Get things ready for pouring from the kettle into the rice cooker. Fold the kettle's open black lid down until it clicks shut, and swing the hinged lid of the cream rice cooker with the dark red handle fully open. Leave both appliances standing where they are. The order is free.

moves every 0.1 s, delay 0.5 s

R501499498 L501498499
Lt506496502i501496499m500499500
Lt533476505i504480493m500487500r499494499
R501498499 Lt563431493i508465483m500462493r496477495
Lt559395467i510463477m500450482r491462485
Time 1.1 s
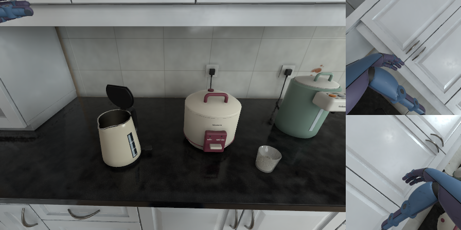C531 R537453359438487577578495562116t515473639i523611642m506611642r489611637e661512300 L422493353579484560562518424116t515527639i523389642m506389642r489389637e340614292

Lt529404459i509468473m500451470r488458476
Lr490472479
Lt494479488i503491489
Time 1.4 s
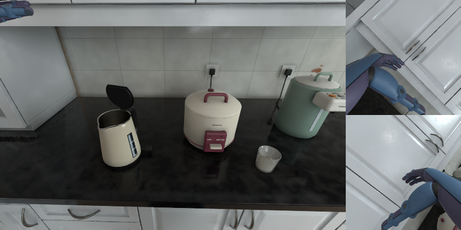C531 R537453359438487577578495562116t515473639i523611642m506611642r489611637e661512300 L422492353579484560562518423116t516526639i523388642m506389642r489389637e340614292

Lt496490494i501497496r498494492
Lt496493496i500498498m500502503r500500501
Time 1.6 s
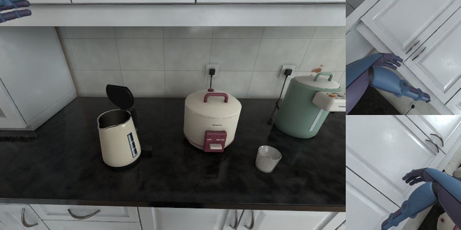C531 R537453359438487577578495562116t515473639i523611642m506611642r489611637e661512300 L422492353579484560562518423115t551501643i527369635m506372642r488380636e340614292

L501501499501500502500i500503503m500507509r501507508
L502504501501501506500i499505506m500508510r501507508
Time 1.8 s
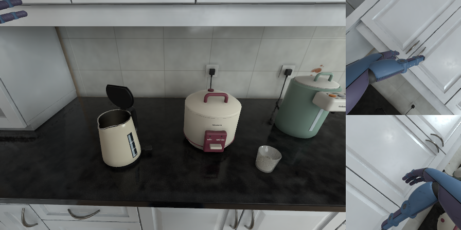C531 R537453359438487577578495562116t515473639i523611642m506611642r489611637e661512300 L422492353579484560562518423071t588426614i534345618m506336625r481349623e340614292

L502508505502502510500i499505506m500507508r500502502
L503512507503503514500i499506507m500506506r500499498
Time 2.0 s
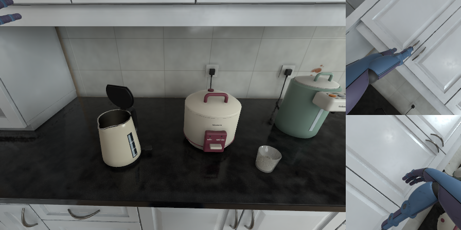C531 R537453359438487577578495562116t515473639i523611642m506611642r489611637e661512300 L422492353579484560562518424060t581406602i536338609m506324613r476337612e340614292

L503516509504504517500i499506506m500506506
L503516509504504518500i499506505m500507506
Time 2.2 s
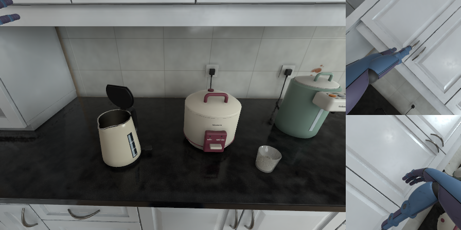C531 R537453359438487577578495562116t515473639i523611642m506611642r489611637e661512300 L422492353579484560562518423056t580401599i537336607m506324613r475335609e340614292

L504516509504504519500i499506505m500507506r500498497
L505516509504504519500i499507507m500507505r500498497
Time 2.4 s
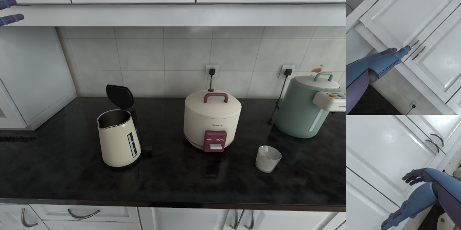C531 R537453359438487577578495562116t515473639i523611642m506611642r489611637e661512300 L422494353579487559561521423050t578400599i536340611m506329620r476344620e339614290

L505517509504503518500i499509507m500508506
L505517508504503518500i499507506m500510507r500497497
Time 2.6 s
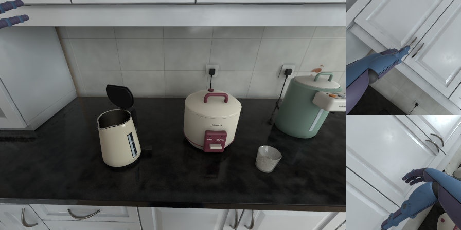C531 R537453359438487577578495562116t515473639i523611642m506611642r489611637e661512300 L423497355582493557557528423046t578400599i535343615m506333624r476344620e337615286

L505517507503504519500i499508505m500513509r499497497
L505516506503504519500i498513508m500515509
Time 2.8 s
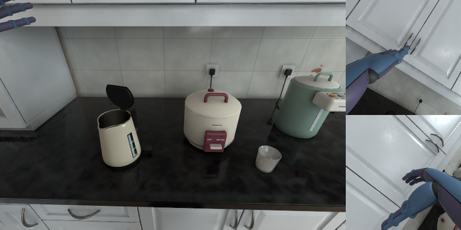C531 R537453359438487577578495562116t515473639i523611642m506611642r489611637e661512300 L423501357584503555550537422042t578400599i535347619m506337628r477347623e334614281

L505516504504504518500i498513507m500515507
L505516504504504518500i498514507m500514506r500498497
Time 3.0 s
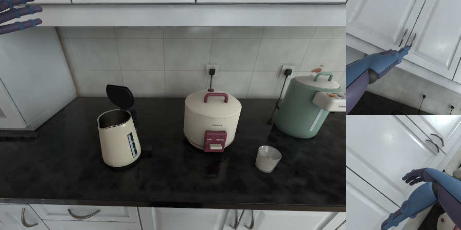C531 R537453359438487577578495562116t515473639i523611642m506611642r489611637e661512300 L424505359584513553542546422038t578400599i534351622m506342632r477348624e330611277

L506517503504503518500i498514506m500515505
L507516501504503519500i498514505m500516505
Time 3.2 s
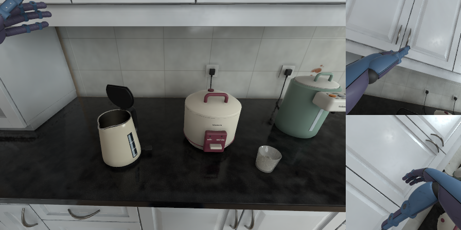C531 R537453359438487577578495562116t515473639i523611642m506611642r489611637e661513300 L425510361583522551534553422032t578400599i533357627m506348636r477349624e327609273

L507517499503504519500i498514504m500516504r499491490
L506516499503504519500i498514503m500517503
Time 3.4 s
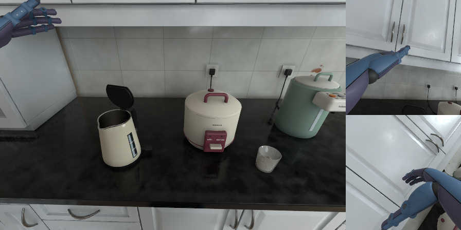C531 R537453359438487577578495562116t515473639i523611642m506611642r489611637e661512300 L426514362581533549523559423024t578399599i533363631m506357642r477348624e324604269

L506517498504504518500i498514503m499516502
L506517497504504518500i498515502m499517502r499492491
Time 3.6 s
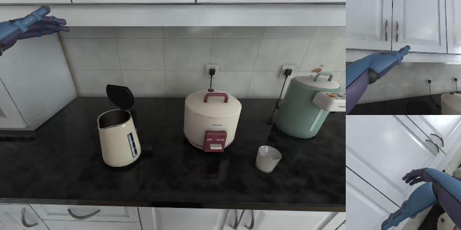C531 R537453359438487577578495562116t515473639i523611642m506611642r489611637e661513300 L426519364577542548513563424015t578400599i531372636m506367646r477348624e321599266

L506517497504504518500i498514501m500517501r499493491
L507516497504504519500i499514500m500516500r499493492
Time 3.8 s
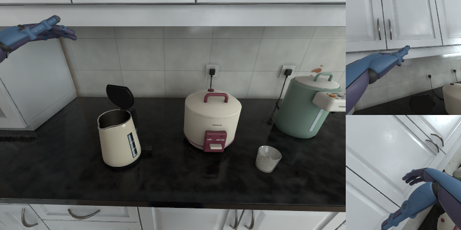C531 R538453359438487577578495562116t515473639i523611642m506611642r489611637e661513300 L427523364572550548503567426005t578400599i530382640m506377649r477350626e319595264

L507517496503503518500i498514499m500515498r499494492
L506516496503503517500i498514499m500515498r499494493
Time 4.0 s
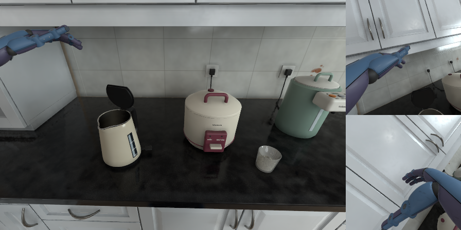C531 R538453359438487577578495562116t515473639i523611642m506611642r489611637e661513300 L428527364566559547491568427000t578400599i529391642m506388652r476346622e317589262

L505513497503503513500i498514498m500515497r499495494
L504508498502502510500i498514497m500515496
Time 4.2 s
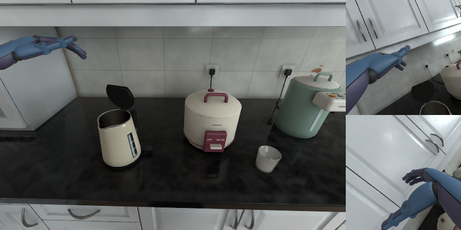C531 R538453359438487577578495562116t515473639i523611642m506611642r489611637e661513300 L429532364559566547480568429000t578400599i527400644m505398653r476344619e315585260

L503503498501501506500i499513496m500514495
L502500498i499513496m500514495r500499499
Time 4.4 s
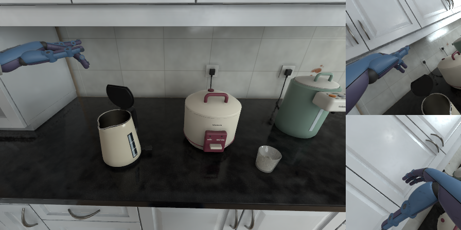C531 R538453359438487577578495562116t515473639i523611642m506611642r489611637e661513300 L429536364551572547469567432000t578400599i526409644m505410653r476340616e314581260

Li499513495m500510496
Lt499499500i500502500m500502500r500501501
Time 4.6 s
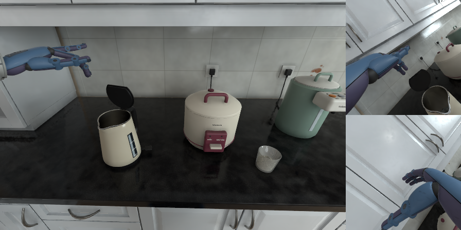C531 R538453359438487577578495562116t515473639i523611642m506611642r489611637e661513300 L430540363543577548460564434000t578400599i525419643m505419652r475338613e314579260

Lt498498499i499504499m500505498r501504505
Lt495496498i499507497m500508497r501507508
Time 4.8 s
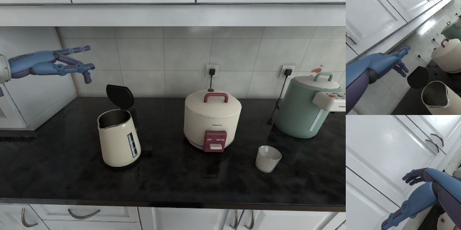C531 R537453359438487577578495562116t515473639i523611642m506611642r489611637e661513300 L430543363538579549454561436000t578399599i524428641m505429649r475335609e314578261

Li498511495m500511495r501507507
L502497498t495496498r501505505
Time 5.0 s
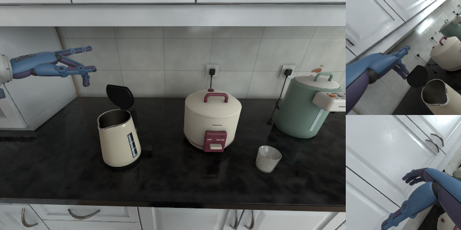C531 R537453359438487577578495562116t515473639i523611642m506611642r489611637e661512300 L431543363536580549452561436000t578399599i523436639m505438646r475334608e314578262

L502496498t495497499i499504498r501504503
L502497498t496497499r501504502
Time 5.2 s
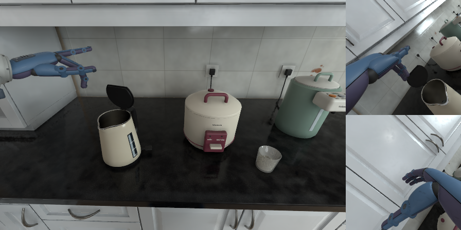C531 R537453359438487577578495562116t515473639i523611642m506611642r489611637e661513300 L431543363536580549452561436000t577399599i523443636m505443644r475335609e314578262

Lt497498499r500503502
Lt498499499r500503501
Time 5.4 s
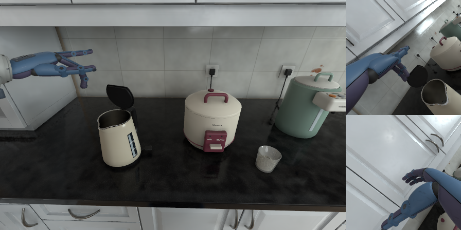C531 R537453359438487577578495562116t515473639i523611642m506611642r489611637e661513300 L431543363536580549452561436000t575397598i522445636m505446643r476341616e314578262

Lm500500501r500502500
Lr500502500
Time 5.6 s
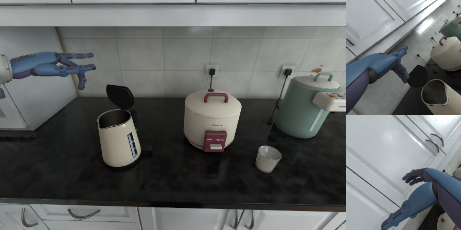C531 R538453359438487577578495562116t515473639i523611642m506611642r489611637e661513300 L431543363536580549452561436000t572395596i521451633m505452640r477348623e314578262

Lt499500500r500501499e499496498
Lr500501499e495484491
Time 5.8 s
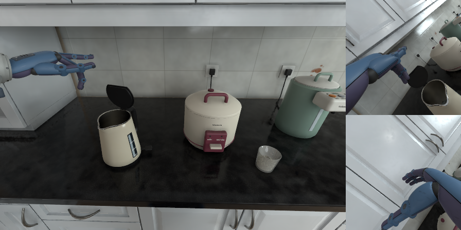C531 R538453359438487577578495562116t515473639i523611642m506611642r489611637e661513300 L431543363536580549452561436000t569393596i521452632m505453640r478353628e314578262

Lm500500499r500500498e493476487
Lr500500498e494475487
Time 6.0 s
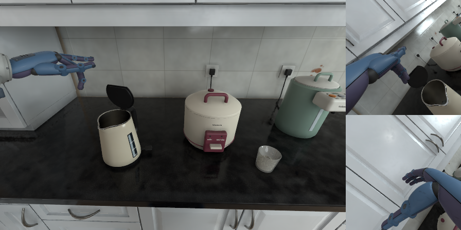C531 R538453359438487577578495562116t515473639i523611642m506611642r489611637e661513300 L431543363536580549452561436000t568392595i521453632m505453640r478357632e314578262

Lr500503499e495479489
Lr501512505e496483491
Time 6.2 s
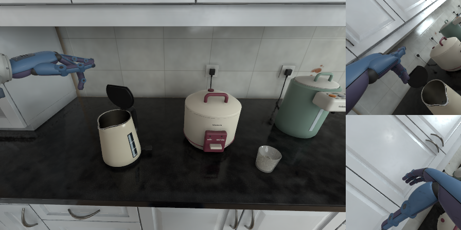C531 R537453359438487577578495562116t515473639i523611642m506611642r489611637e661513300 L431543363536580549452561436000t567392595i521453632m505453641r478361635e314578262

Lr502515507e497485492
Lr502516506e498487494
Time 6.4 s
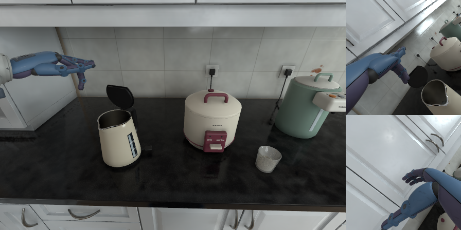C531 R537453359438487577578495562116t515473639i523611642m506611642r489611637e661513300 L431543363536580549452561436000t566392595i521453632m505453641r479365637e313575261

Lr502515505e498487494
Lr502515503
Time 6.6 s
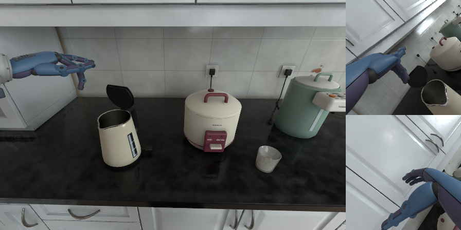C531 R538453359438487577578495562116t515473639i523611642m506611642r489611637e661513300 L431543363536580549452560436000t566392595i521453632m505453640r479365636e312570258

Lr502516503e499492497
Lr502515502
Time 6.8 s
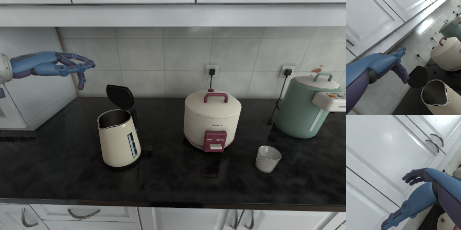C531 R538453359438487577578495562116t515473639i523611642m506611642r489611637e661513300 L431543362536580549452561436000t566392595i521453632m505453640r479369637e311565255

Lr502516501e499493498
Lr502515500e499492498
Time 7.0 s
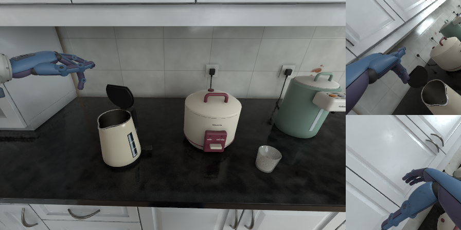C531 R537452359438487577578495562116t515473639i523611642m506611642r489611637e661512300 L431543363536580549452561436000t566392595i521453632m505453640r481380642e311562254

Lr502514500
Lr502514499e499494499
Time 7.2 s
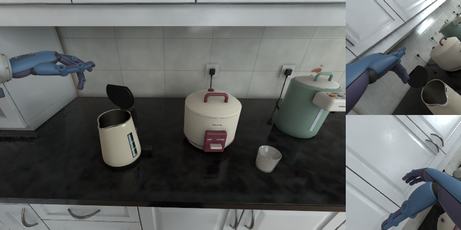C531 R537453359438487577578495562116t515473639i523611642m506611642r489611637e661513300 L431543362536580549452561436000t566392595i521453632m505453640r482390645e310560253

Lr501513499
Lr501512498e499495499
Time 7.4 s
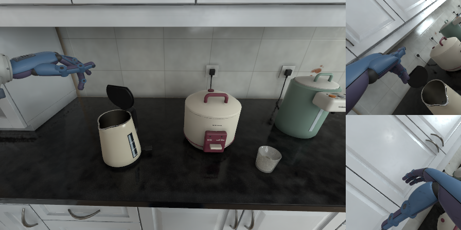C531 R538453359438487577578495562116t515473639i523611642m506611642r489611637e661513300 L431543363536579549452561436000t566392595i521453632m505453640r483400646e310559252

Lm500500501r501511497
Re500502501 Lm500499501r501510497e500495499
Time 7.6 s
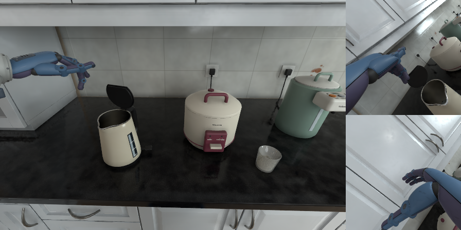C531 R538453359438487577578495562116t515473639i523611642m506611642r489611637e661513300 L431543363536580549452560436000t566392595i521453632m505453640r484411646e310557251

Li500499501r501509497
Lm500498500r501508497
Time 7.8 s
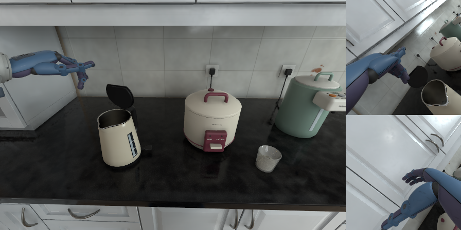C531 R538452359438487577578495562116t515473639i523611642m506611642r489611637e661512300 L431543363536580549452561436000t566392595i521453632m505453640r486419646e310556251

Re500501501 Li501498501m500498501r501506498e500495499
Lm500498501r501505498
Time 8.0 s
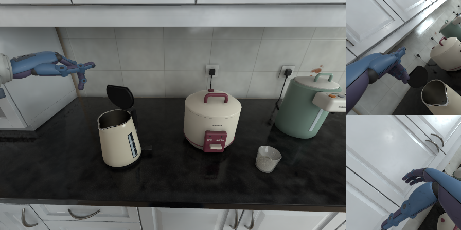C531 R538453359438487577578495562116t515473639i523611642m506611642r489611637e661513300 L431543363536580549452561436000t566392595i521453632m505453640r486428645e310555250

Li501498501m500498501r500504498
Re499501501 Li500498501m500498501e500496499
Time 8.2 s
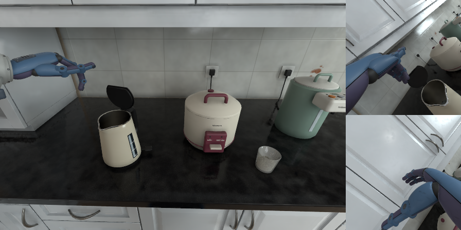C531 R538453359438487577578495562116t515473639i523611642m506611642r489611637e662513300 L431543363536580548452560436000t566392595i521453632m505453641r487435643e310554250

Lm500498501r500502499
Li500498500m500498501r500502499
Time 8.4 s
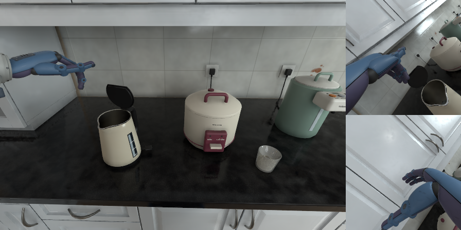C531 R538453359438487577578495562116t515473639i523611642m506611642r489611637e661512300 L431543363536580549452561436000t566392595i521452633m505452641r488440641e310553249

Li500498500m500498500
Re499501501 Lm500498500e500496499
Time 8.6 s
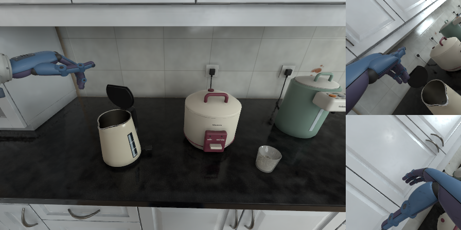C531 R538453359438487577578495562116t515473639i523611642m506611642r489611637e661513300 L431543363536579549453561436000t566392595i521451633m505451642r488443640e310552249

Lm500498500
Lt502501500i500499501
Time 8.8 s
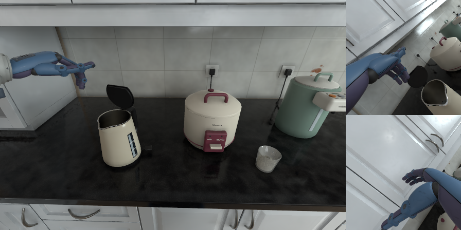C531 R538453359438487577578495562116t515473639i523611642m506611642r489611637e661513300 L431543363536580548452561436000t566392595i522450634m505449642r488446638e310552249

Lt503501501e501496499
Lt504502501
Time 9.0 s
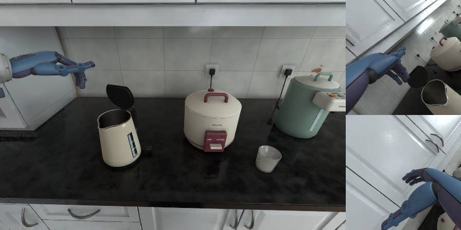C531 R538453359438487577578495562116t515473639i523611642m506611642r489611637e661513300 L431543363536579549452561436000t566392595i521449634m505448643r488447638e310551248

Lt503502501
Re500502500 Lt503502501m500499501e500497500
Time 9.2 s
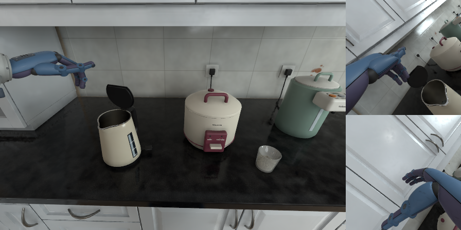C531 R538453359438487577578495562116t515473639i523611642m506611642r489611637e661513300 L431543363536580548452561436000t566392595i521447634m505447643r488447637e310551248

hold
Lt502501501
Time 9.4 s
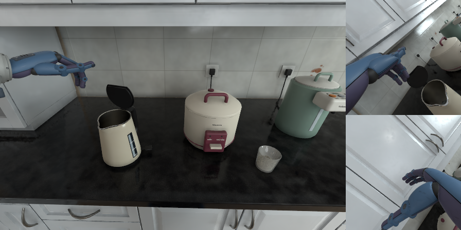C531 R538453359438487577578495562116t515473639i523611642m506611642r489611637e661513300 L431543363536579549452561436000t567392595i521447634m505446643r488447637e310550248

Re499501501 Le500495499
Lt501501500
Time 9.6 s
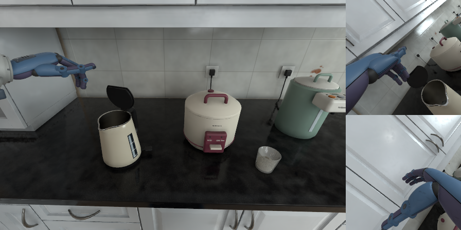C531 R538453360438487577578495562116t515473639i523611642m506611642r489611637e662513300 L431543363536579549453561436000t569393596i521446635m505446643r488447637e310550248

Lt501501500
Le501495499
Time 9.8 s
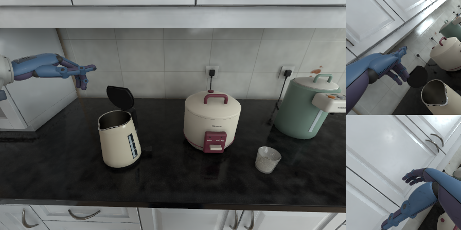C531 R538453360438487577578495562116t515473639i523611642m506611642r489611637e662513300 L431544363536580548452561436000t571394596i521446635m505446643r488447637e309550248

hold
hold
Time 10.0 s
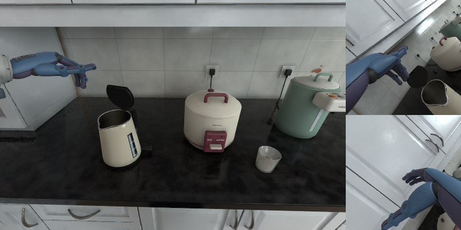C531 R538453359438487577578495562116t515473639i523611642m506611642r489611637e662512300 L431543363536579549452561436000t572395597i521446635m505445644r488447637e310549247

Re500503501 Le500495499
hold
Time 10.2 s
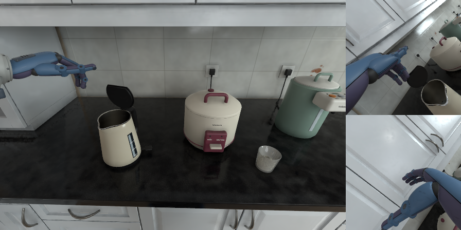C531 R538453359438487577578495562116t515473639i523611642m506611642r489611637e662512300 L431543363536580549452561436000t573395597i521446635m505445644r488447637e310548247

hold
Lt501500500
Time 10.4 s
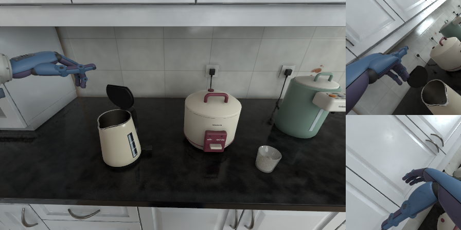C531 R538453359438487577578495562116t515473639i523611642m506611642r489611637e662512300 L431543363536580549452561436000t573396597i521446635m505445644r488447637e310547247

hold
hold
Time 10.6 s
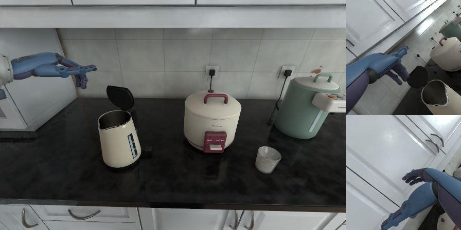C531 R538453360438487577578495562116t515473639i523611642m506611642r489611637e662513300 L431543363536580549452561436000t574396597i521446635m505445644r488447637e310547247

L501498499
hold
